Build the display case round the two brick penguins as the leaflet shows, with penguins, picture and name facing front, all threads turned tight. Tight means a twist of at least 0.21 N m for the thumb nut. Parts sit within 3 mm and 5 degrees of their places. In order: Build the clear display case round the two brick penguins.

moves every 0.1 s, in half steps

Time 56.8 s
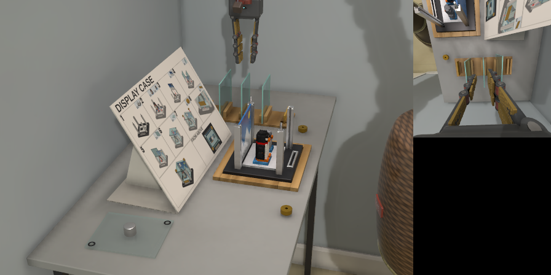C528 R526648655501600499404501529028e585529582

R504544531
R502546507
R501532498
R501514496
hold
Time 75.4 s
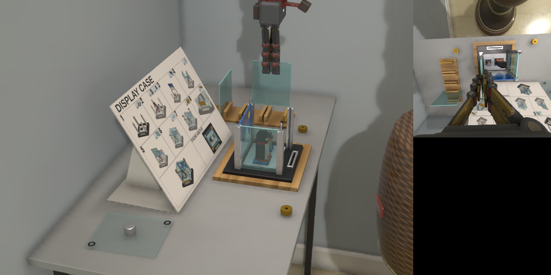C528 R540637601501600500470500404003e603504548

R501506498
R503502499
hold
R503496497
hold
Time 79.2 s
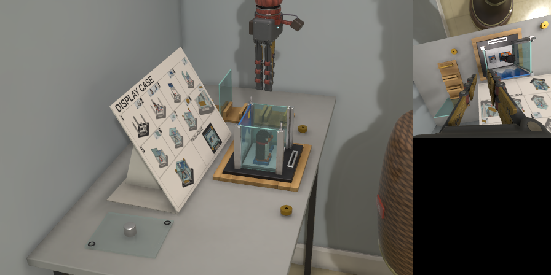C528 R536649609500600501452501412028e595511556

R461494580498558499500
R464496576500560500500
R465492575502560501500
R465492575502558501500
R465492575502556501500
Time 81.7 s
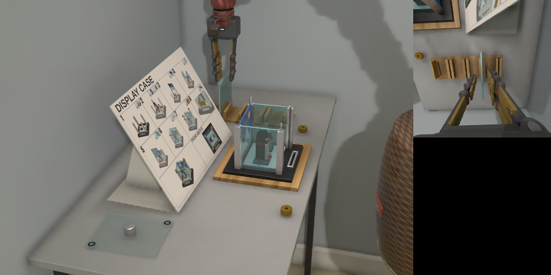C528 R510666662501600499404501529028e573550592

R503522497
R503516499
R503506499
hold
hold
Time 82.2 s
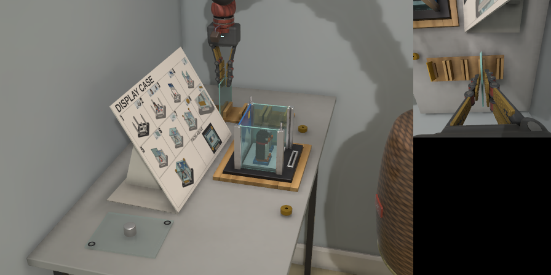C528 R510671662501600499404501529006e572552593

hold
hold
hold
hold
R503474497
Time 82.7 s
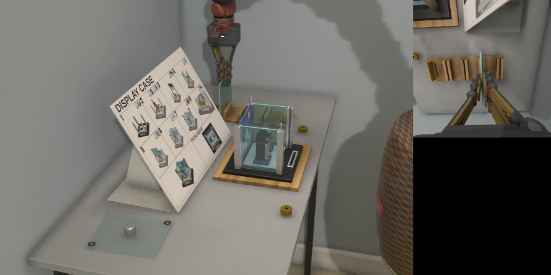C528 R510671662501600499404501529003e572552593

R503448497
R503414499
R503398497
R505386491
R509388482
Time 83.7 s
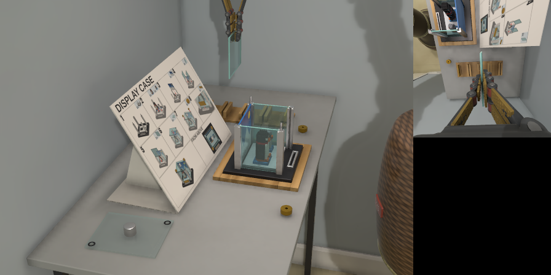C528 R519628644500600500404500529003e585522575

R547476398
R548482396
R548484396
R549482397
R548482396
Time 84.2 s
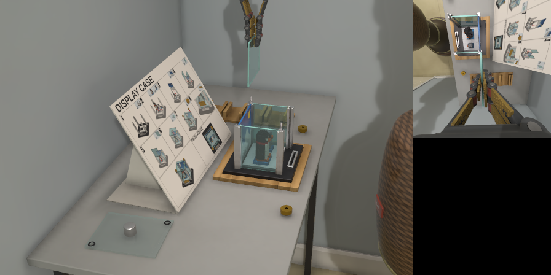C528 R531624617501600500404501529003e598507556

R548482396
R548484396
R549484397
R548484396
R546492400
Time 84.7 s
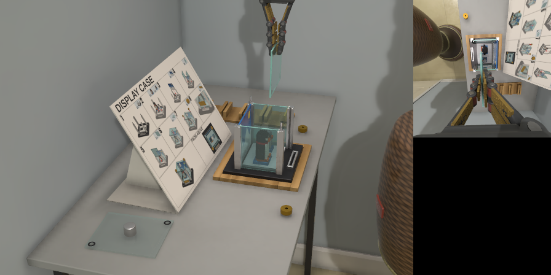C528 R543621590501600500404500529003e613498538

R543506409
R528530440500500500500
R512546472
R503544492
R499530502
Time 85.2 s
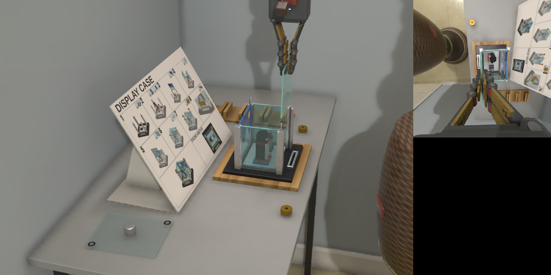C528 R547630580501600500404501529003e617497533

R504518501
R505514498
R505506498
hold
hold
hold
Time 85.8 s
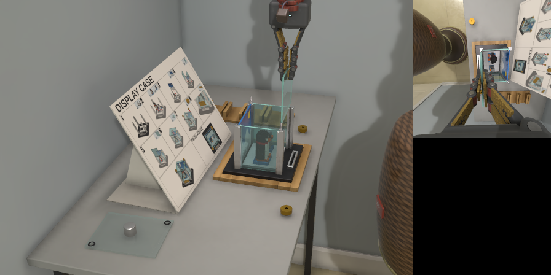C528 R548633580501600500404501529003e615498534

hold
hold
hold
R502496501
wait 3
R503500499
R503504497
R503506497
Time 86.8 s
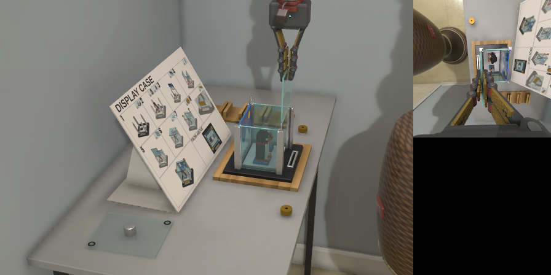C528 R548633580501600500404501529003e615498534

R503506497
R503508497
R503508499
R503508499
R503508499
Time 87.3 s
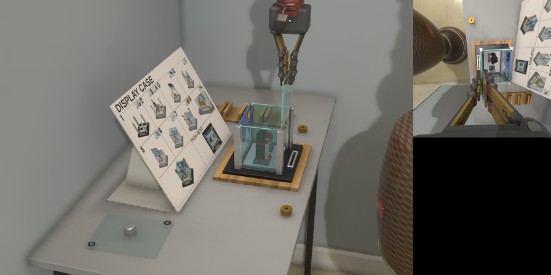C528 R548636580501600500404501529003e614499535

R503508499
R503508499
R503506499
hold
hold
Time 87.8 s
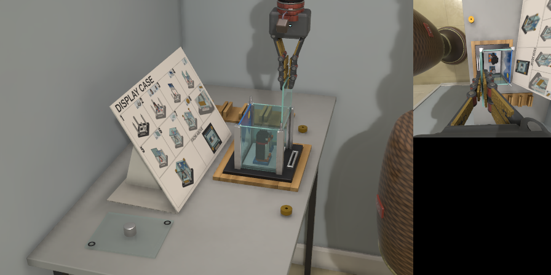C528 R548639580501600500404501529003e613499536

hold
R503516499498500499500
R502536501
R502554501
R502558501
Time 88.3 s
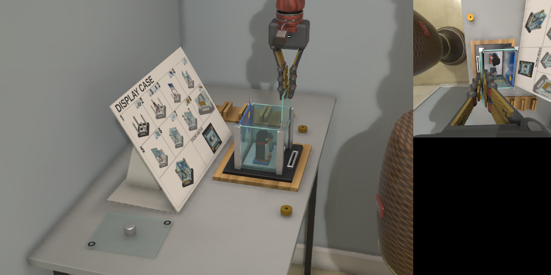C528 R548647580501600499404501529003e608502539

R503562499
R503560499
R503560497
R503556497
R503544497
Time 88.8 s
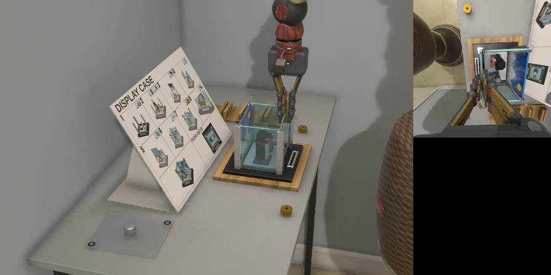C528 R548664580501600499404501529003e599509545

R503528499
R503516499
R503510499
R503504497
hold
hold
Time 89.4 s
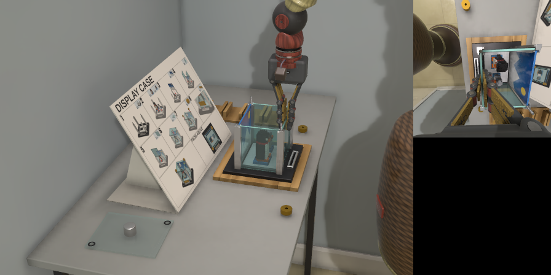C528 R548668580501600499404501529003e596511547

R503498499500500500512
hold
hold
hold
hold
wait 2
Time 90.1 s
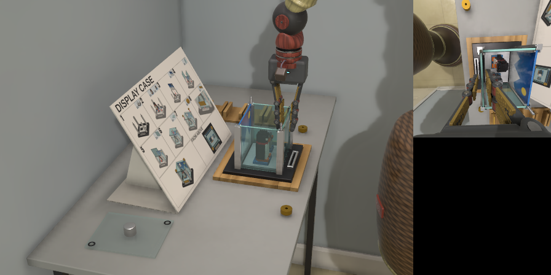C528 R548668580501600499404501529018e596512548

hold
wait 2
R503474499
R501448496
R494420492
R485410482500498500534
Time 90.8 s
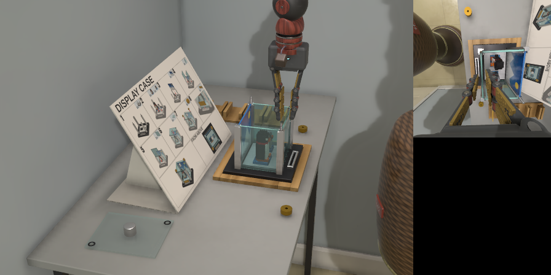C528 R547656579500600500404501529018e601507544

R455426465500494500500
R428456445499492497500
R411482432499490497500
R407494429500488500500
R411498428499488502500
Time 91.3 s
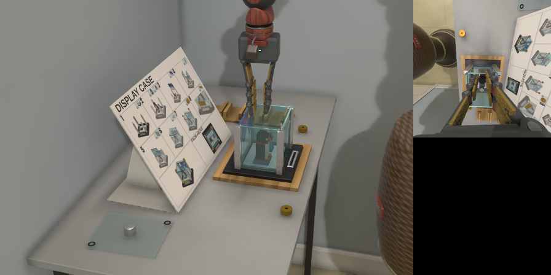C528 R527648564502600500402502521021e597505537

R413496429499490502500
R411496428499490502500
R409498427497488503500
R408500429497488503500
R410498430499488502500
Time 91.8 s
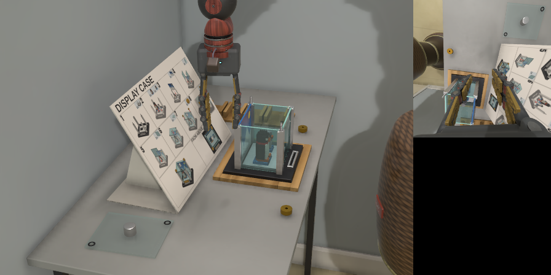C528 R503648546501600500401501511052e583511531

R410496430499488502500
R410498430499490502500
R410498430499490504500
R410498430499488504500
R412498431497488501500
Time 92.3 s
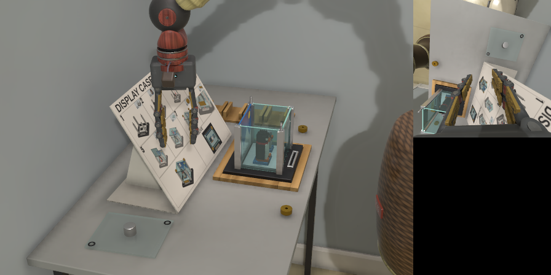C528 R479648528501600501400501501052e568519524

R411500432497490501500
R411506432499490502500
R415516436499490504500
R423538441499490504500
R438562453499492502500
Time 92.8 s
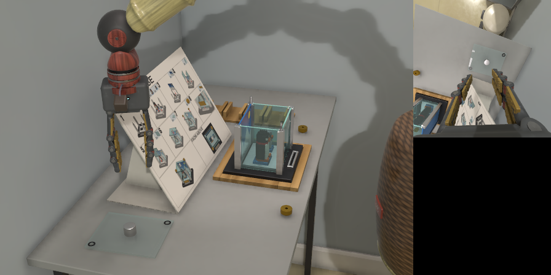C528 R457654511501600500400501492052e552534516

R463588472499494502500
R484602490
R500596500
R503580503
R503558503
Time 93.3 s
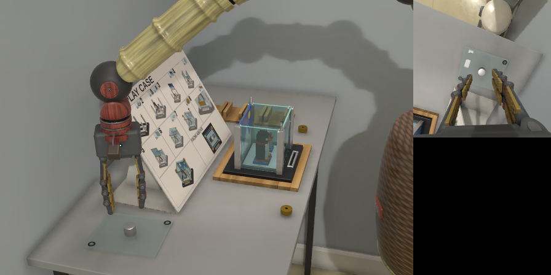C528 R453678508501600500401501490052e542550513

R505540504
R503518503
hold
hold
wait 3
R503496503
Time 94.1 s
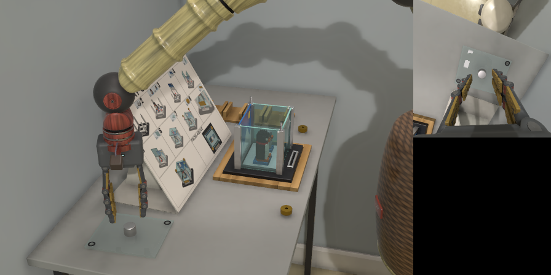C528 R453682508500600500400500490052e541553513

hold
hold
R501496503
hold
R503506503
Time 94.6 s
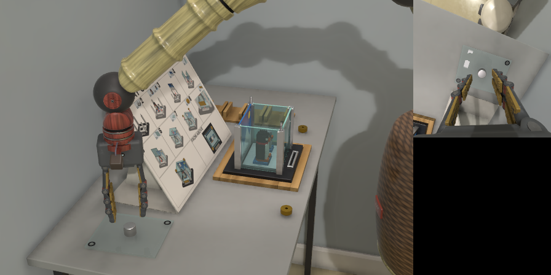C528 R453682508500600500400500490052e540553514

R504522506
R504536506
R501540504
R501534503500498500466
R502526501
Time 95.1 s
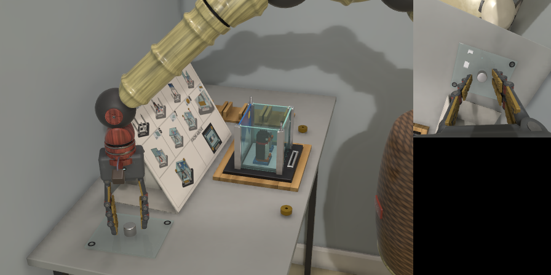C528 R453692509501600500401501489052e538559514

R504516501
hold
hold
hold
hold
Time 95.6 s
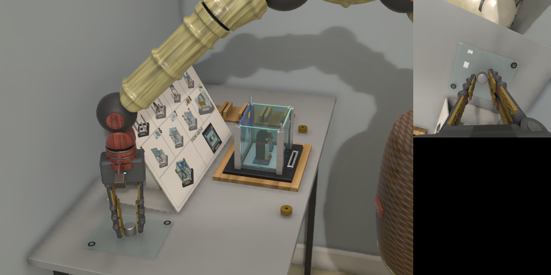C528 R453693509500600500401500489027e538560514

hold
hold
hold
R502474501
R502448501
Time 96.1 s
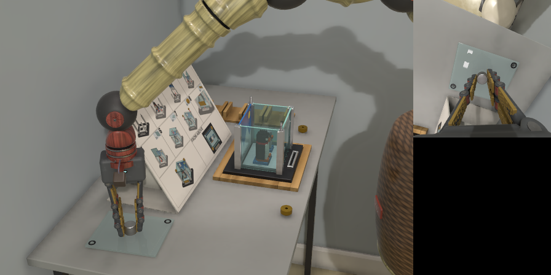C528 R453691509500600500401500489026e538559514

R502412501
R504390501
R502374501
R501368503
R501366503
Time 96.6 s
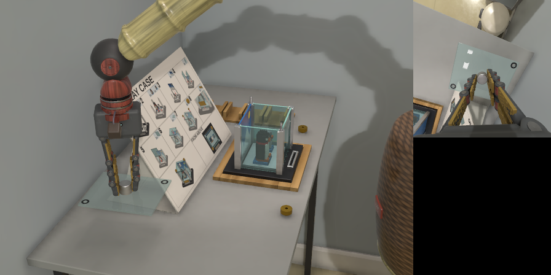C528 R453662509500600500401500489026e545543514

R501366503
R503366503
R507368505500498500500
R519370517500492500500
R537380534499482497500
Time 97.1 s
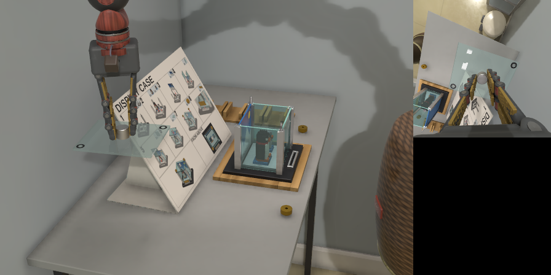C528 R456629511500600500401500485026e555527515

R558406557498470499500
R580438575500460500500
R593470586501452498500
R596486589501450498500
R596498589501450498500
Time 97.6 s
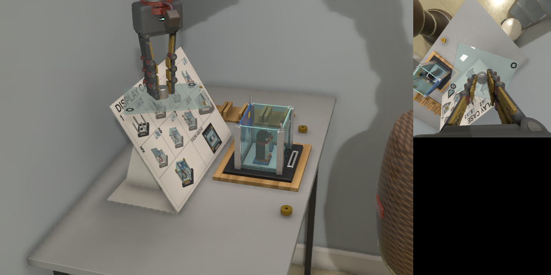C528 R477618531499600499414499448026e574512523

R593498590503450499500
R595496591503450499500
R598496590503450499500
R598496590501448498500
R598496590501448498500
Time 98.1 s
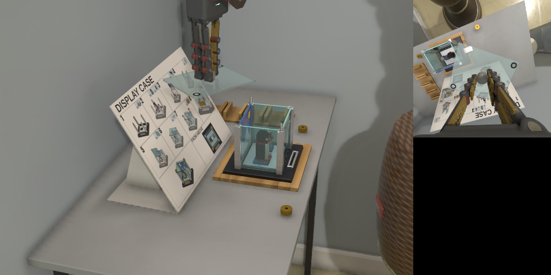C528 R502618554499600499447499415026e592503530

R595496591503450499500
R596498589503450499500
R596500589503450499500
R594506588503450499500
R588530582503454499500
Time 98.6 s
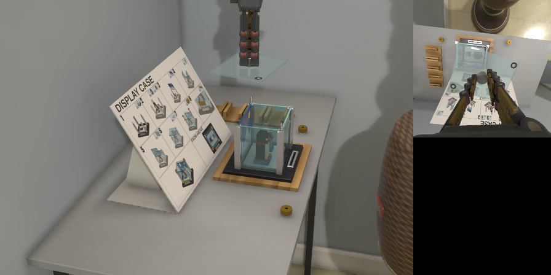C528 R526620576499600499489499401026e607498534

R577558570501460496500
R550584545501474496500
R522596521503488499500
R507590505
R503570499
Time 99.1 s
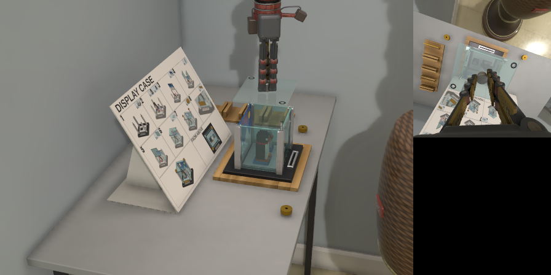C528 R535642585501600499505499400026e603503542

R501544498
R503528497
R501516498
R503512499
R501506498
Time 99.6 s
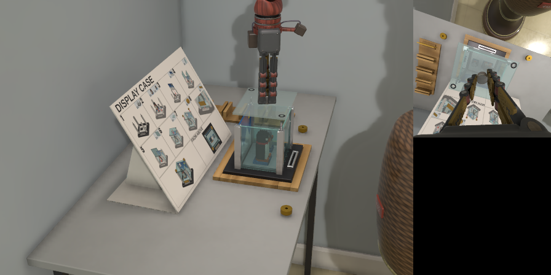C528 R535649585500600500505500400026e599506544

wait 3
R503496499
hold
R501496496
hold
hold
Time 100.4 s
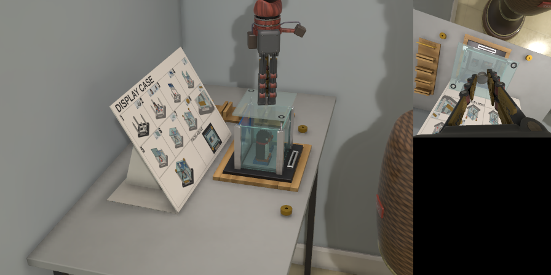C528 R535649584500600500505500400026e598507544

hold
R503498499
R503502499
R503506499
R501508498
R501506498500498500500
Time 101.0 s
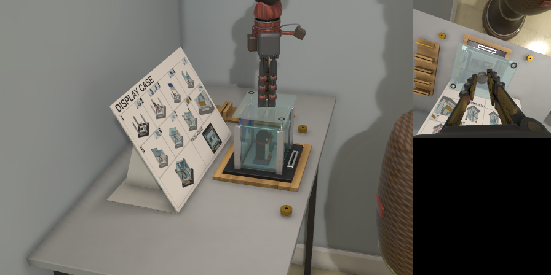C528 R535651584500600500505500400026e597507545

R503506499
R503506499
R503506499
R501506498
R501506498
